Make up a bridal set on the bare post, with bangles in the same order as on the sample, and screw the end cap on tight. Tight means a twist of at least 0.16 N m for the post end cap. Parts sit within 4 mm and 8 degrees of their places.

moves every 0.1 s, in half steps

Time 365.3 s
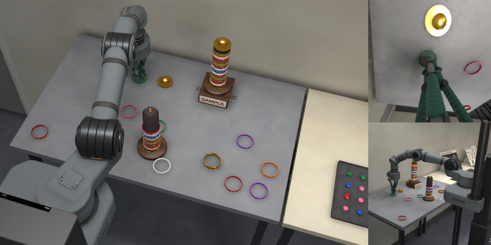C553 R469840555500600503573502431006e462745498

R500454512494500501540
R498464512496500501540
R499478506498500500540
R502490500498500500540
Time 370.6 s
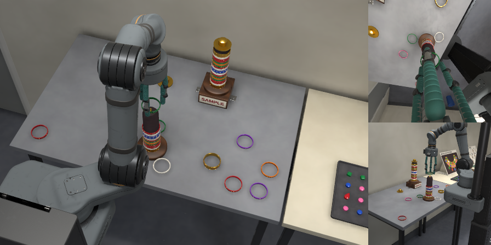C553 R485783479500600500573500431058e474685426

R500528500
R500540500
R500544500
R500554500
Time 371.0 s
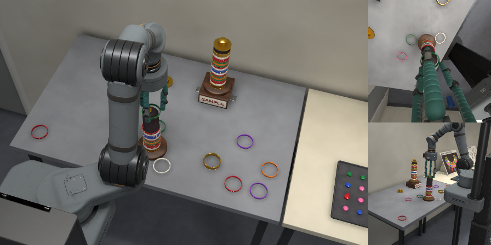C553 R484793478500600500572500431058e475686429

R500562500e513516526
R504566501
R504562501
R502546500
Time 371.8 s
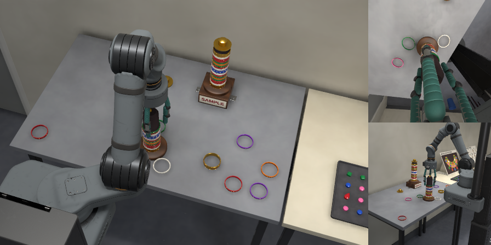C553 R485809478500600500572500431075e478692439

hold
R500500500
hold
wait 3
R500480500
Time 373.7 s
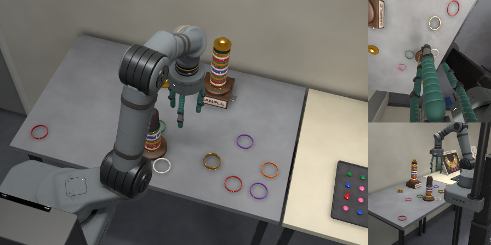C553 R513788472499600500572501431076e485688426

R600546480
R598546479
R598548479
R598550481e564542505
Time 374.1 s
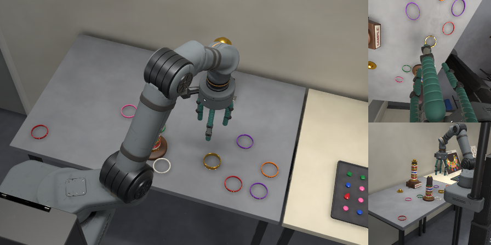C553 R534799468499600500573501431076e498694429

R596552481
R596552479
R596552481
R595554483
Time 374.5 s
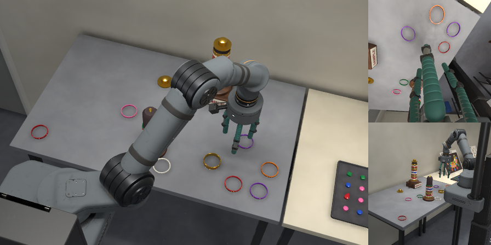C553 R554810463499600500572501431076e513705431

R593556483
R593556483
R591558485
R587558486
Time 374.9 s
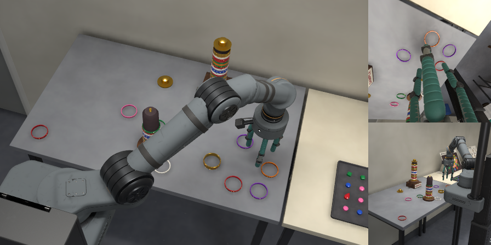C553 R574823458498600500572501431076e527721432

R576556489
R552544491
R529530496
R514514502
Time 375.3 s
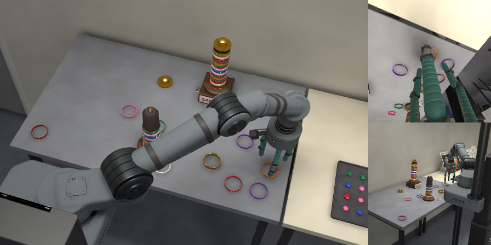C553 R583831456499600500572501431076e535735432

hold
hold
hold
R498510500
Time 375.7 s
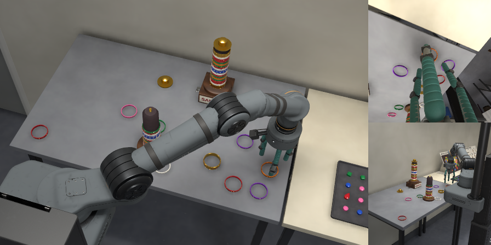C553 R584832457500600500572500431076e535735433

R498522498
R498534498
R500540500
R500534500
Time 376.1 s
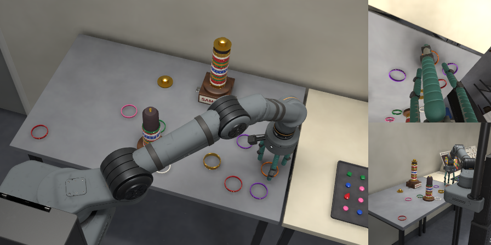C553 R583839456500600500572500431076e535739433

R502524500500500498479
R500512500
R500506500
R500502500
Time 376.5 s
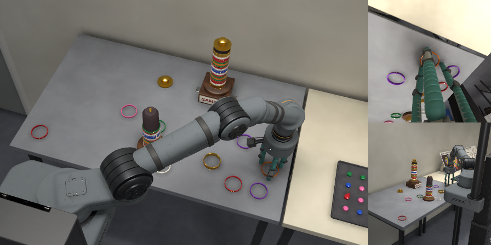C553 R583842456500600500572500431059e536741433

R500502500
hold
hold
R500482500500500500496
R494460501500502500500
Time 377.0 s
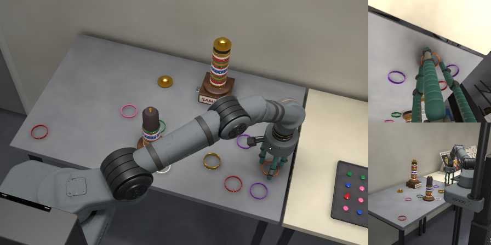C553 R583839456501600500572499431058e535740433

R475434505500506502500
R454418510500508502500
R436416513500510502500e455412492
R423422515500510502500e447418489
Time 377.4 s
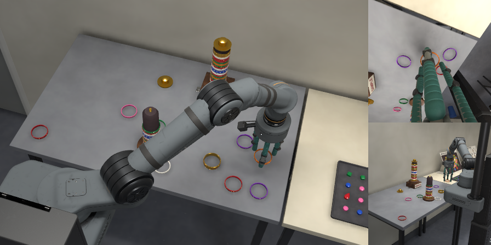C553 R573822459501600501568500427058e529723432

R417430515500510502500e444422496
R413436518499512504500e439426500
R408442521497512504500e439440500
R408444521498510502500e436444497
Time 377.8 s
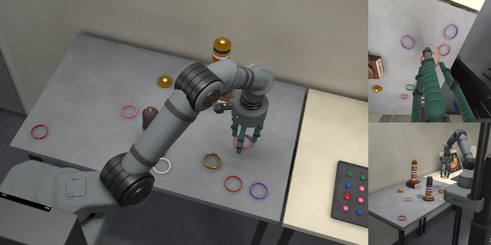C553 R557810462501600501562500422058e515707430

R406446519500510502500
R404448521499510504500
R402452523497510504500
R402454523498510502500
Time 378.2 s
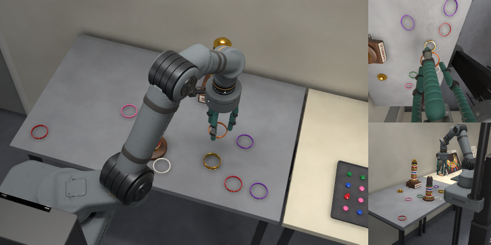C553 R534798467501600500556500417058e501696429

R402456521500510502500
R400456520499510504500
R400460522497510504500
R400462524498512502500
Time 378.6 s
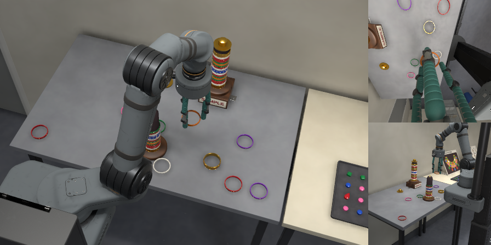C553 R515789471501600501550500413058e487689426

R398466524500510502500
R398468522500510502500
R402476521500510502500
R412486520498508502500
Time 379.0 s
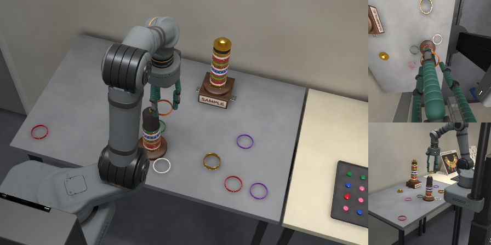C553 R491782477501600501542500409058e476685424

R437498515498504502500
R465508507500502502500
R488508502
hold
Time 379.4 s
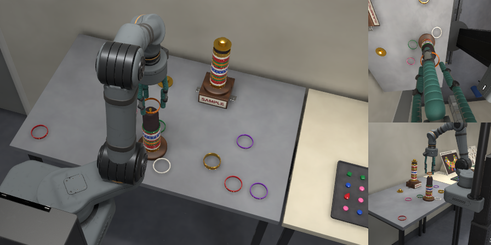C553 R485783478500600500541500409058e473685426

R500500500
hold
R500504500
R500518500
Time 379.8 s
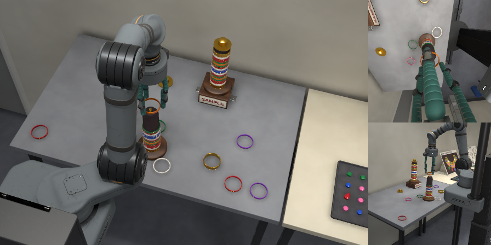C553 R485784478500600500541500409058e473685426

R500534500
R502546502
R502556500e513512524
R500568500e514516530
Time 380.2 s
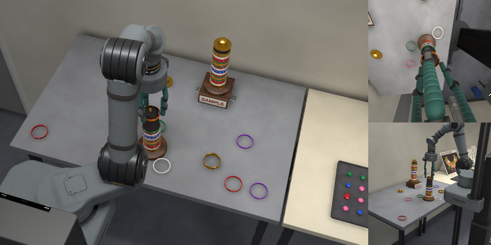C553 R484795478500600499541499409059e475686431

R504576501e513520538
R504562501
R504540501500500500517
R504520501
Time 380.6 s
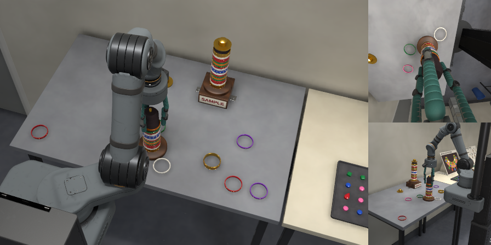C553 R485807478499600499541500409063e477690438

R502510500
hold
hold
hold
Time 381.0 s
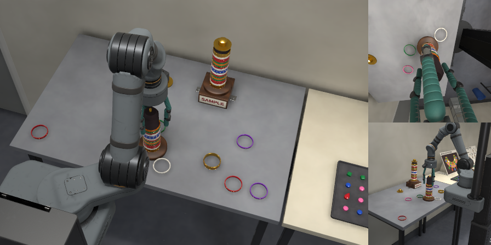C553 R485807478500600500541500409076e477690439

hold
R500480500500504500500
R500456500500508500500
R500426500500514500500
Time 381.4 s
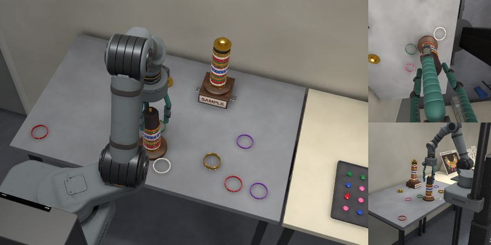C553 R485801478500600500537500407076e476689436

R500406500500518500500
R502404514500518500500
R504422531498518500500
R508464558498518500500
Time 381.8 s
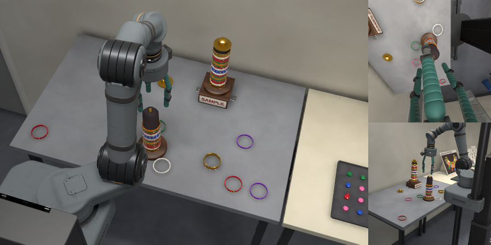C553 R486782483500600501524501403076e474685428

R511510576498518500500
R513552579498518500500
R513580568500520500500
R509598548502520498500
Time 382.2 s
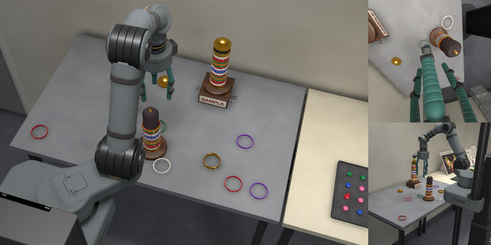C553 R488795498499600499510499400076e476691446

R506606529502518498500
R502608512502512498500
R499610504e514548542
R500604500
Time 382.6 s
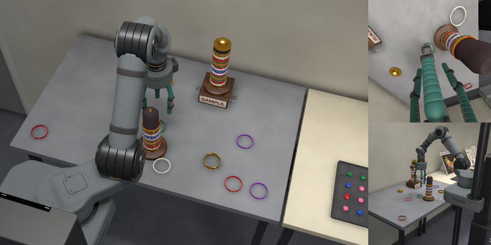C553 R488818501500600499502499400076e478701459

R500594498
R500570500
R500546500
R500520500
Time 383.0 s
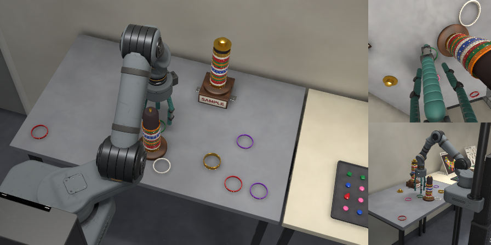C553 R489831501500600499503499400076e480710466

hold
hold
hold
R498512498
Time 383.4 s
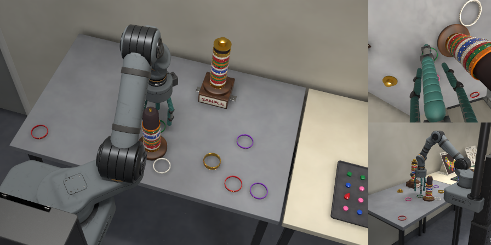C553 R488832501500600500503500400076e480710466

R498524498
R498534498
R500536500
R500532500
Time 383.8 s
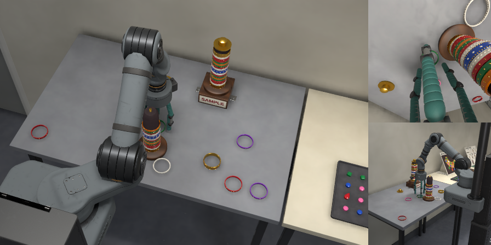C553 R488839500500600500503500400076e481714469

R500524500502500500479
R500514500
R500506500
R500502500500500500500
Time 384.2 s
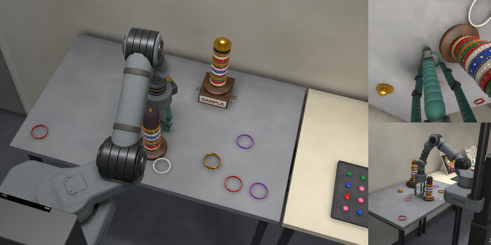C553 R488841500500600500503500400061e481716471

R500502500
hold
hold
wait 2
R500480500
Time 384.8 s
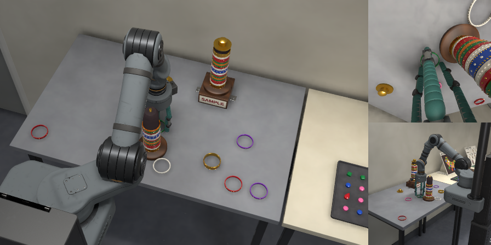C553 R488841500500600500503500400060e481716471

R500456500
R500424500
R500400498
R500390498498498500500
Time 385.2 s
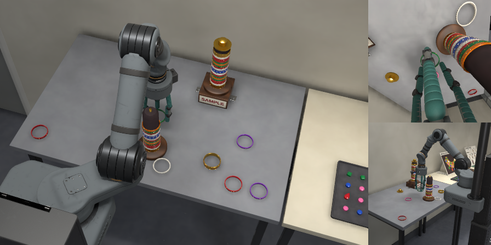C553 R488823500500600501503501400061e480706463

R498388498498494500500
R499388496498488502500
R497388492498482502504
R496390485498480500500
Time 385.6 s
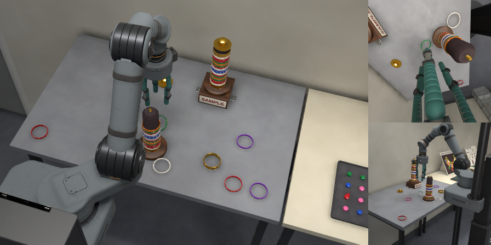C553 R488799499500600501513501401055e477695451

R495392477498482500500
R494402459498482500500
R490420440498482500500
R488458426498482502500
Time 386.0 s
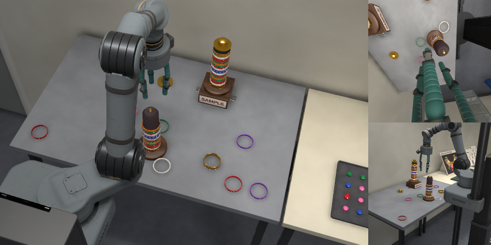C553 R486780489501600502526502404055e473687436

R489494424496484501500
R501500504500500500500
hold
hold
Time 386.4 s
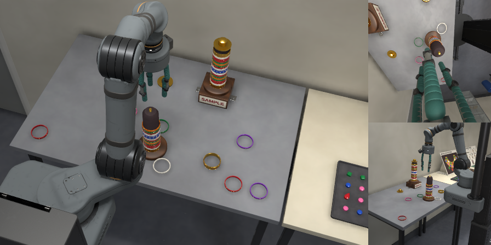C553 R486780488500600502528501404055e473686431

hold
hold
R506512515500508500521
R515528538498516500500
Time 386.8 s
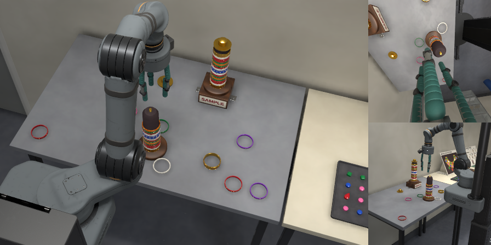C553 R487781489500600501524501403057e473686433

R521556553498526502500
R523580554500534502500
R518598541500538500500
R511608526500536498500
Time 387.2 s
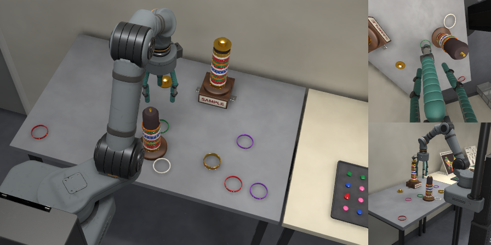C553 R491799499499600499499499400076e477693449

R504612513502522498500
R501612504502508498500
R500606498
R500598500
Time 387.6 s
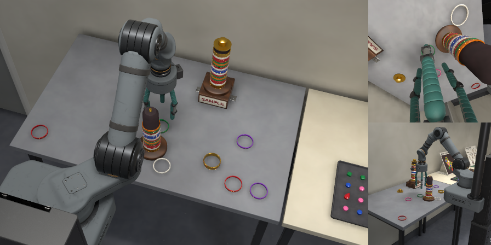C553 R491823500500600499492499400076e480703462

R500572500
R500544500
R500520498
R500506498502500500500
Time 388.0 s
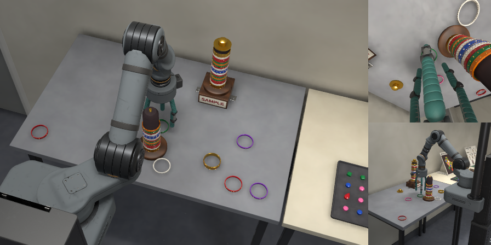C553 R491831500500600500492500400076e482709468

hold
hold
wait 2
R500510502e502508498
R498520502
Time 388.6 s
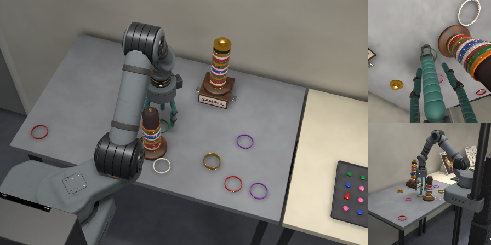C553 R491832500500600500492500400076e482710467

R498534502
R497540504
R498536502
R500522500500500500479
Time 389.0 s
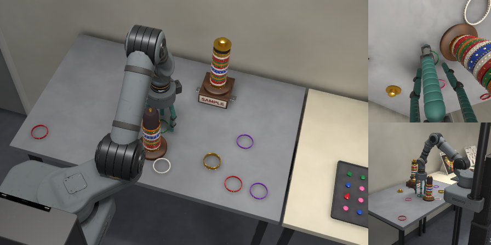C553 R491840500500600500492500400076e483715471

R500512498
R500506500
hold
hold
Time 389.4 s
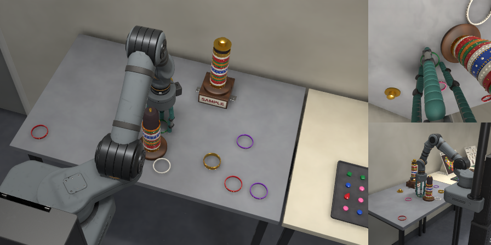C553 R491841500500600500492500400058e483716472

hold
hold
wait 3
R500482498
R498458498
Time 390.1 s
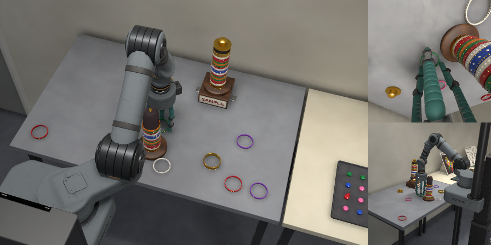C553 R491839500500600500492500400058e483715471

R498428498
R500406500
R500394500500502500500
R498392498498504500500
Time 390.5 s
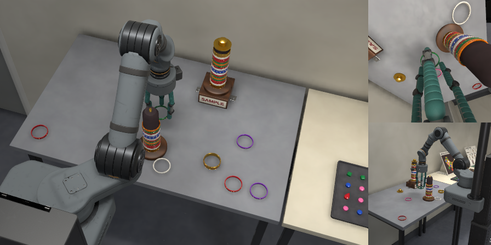C553 R491818500500600501491501400058e480703462

R497392494
R495394489498504500500
R495396481
R492398473498504502500
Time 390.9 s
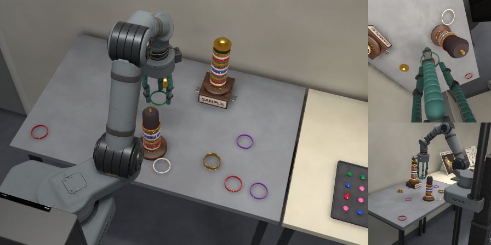C553 R490795497501600501489501401058e476692449

R488404458498506502500
R484418443
R480450428498504500500
R478482424e492484430
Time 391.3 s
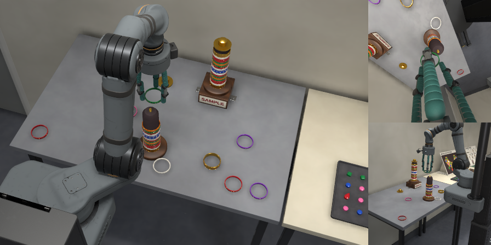C553 R486781484501600502486502401058e472685432

R484506443496502501500e500492456
R492518469
R495516489
R498506498
